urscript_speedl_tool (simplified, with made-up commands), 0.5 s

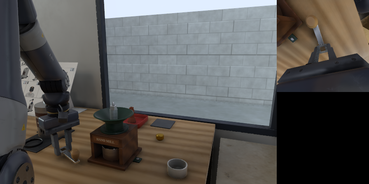R -252 331 605, 0 100 1, -69 1 -73, 29. Camera 1157, -1 23 97, 100 2 0

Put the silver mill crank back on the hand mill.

speedl(in_tool([0.014, -0.013, -0.221, 0.01, 0.02, -0.20]), a=5)
rq_move(228)
